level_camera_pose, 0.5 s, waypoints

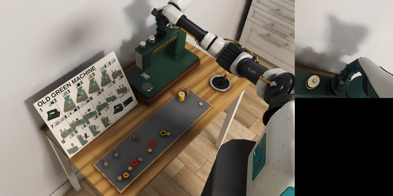R 72 922 1120, 0 100 0, -43 0 90, 4, tips 16 38 124, 24 58 125, 6 56 125, -10 43 56, -22 42 51. Base. Camera 1222, 0 80 61, 100 0 0
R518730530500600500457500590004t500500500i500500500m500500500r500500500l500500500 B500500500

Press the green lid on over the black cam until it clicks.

R518733529504600503457499590000t500514495i498492497m500492496l501499500
